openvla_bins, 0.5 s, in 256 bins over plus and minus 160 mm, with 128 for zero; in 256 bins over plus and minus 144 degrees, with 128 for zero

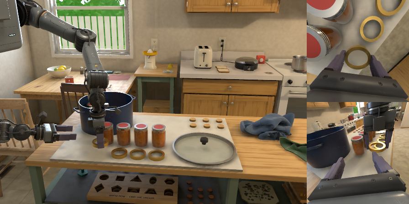R -377 141 1255, 88 5 47, 43 31 -85, 84. L -239 178 1233, 1 94 34, 22 33 -92, 72. Base. Camera 665, 0 -94 -34

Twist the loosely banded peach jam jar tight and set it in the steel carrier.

182 131 156 128 129 128 227 128 75 134 128 85 112 169 128 128 128
